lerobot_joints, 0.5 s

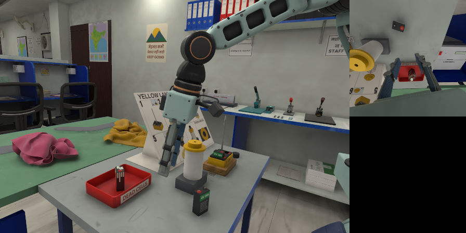R joints -36 33 -4 87 -3 50 24, 533 306 119, 18 3 -98, -17 98 0, 50. Torso joints 280. Base. Camera 317 721 337, 44 -88 -21, -89 -46 6
{"j1.pos": -36.3, "j2.pos": 32.6, "j3.pos": -4.2, "j4.pos": 87.5, "j5.pos": -2.6, "j6.pos": 50.5, "j7.pos": 24.4, "grip.pos": 36, "t1.pos": 279.7, "forward.pos": 0.0, "left.pos": 0.0, "turn_left.pos": 0.0}

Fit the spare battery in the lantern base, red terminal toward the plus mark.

{"j1.pos": -50.8, "j2.pos": 25.2, "j3.pos": -13.5, "j4.pos": 101.9, "j5.pos": -5.4, "j6.pos": 47.2, "j7.pos": 60.4, "grip.pos": 38, "t1.pos": 279.7, "forward.pos": -0.1, "left.pos": 0.0, "turn_left.pos": 0.0}
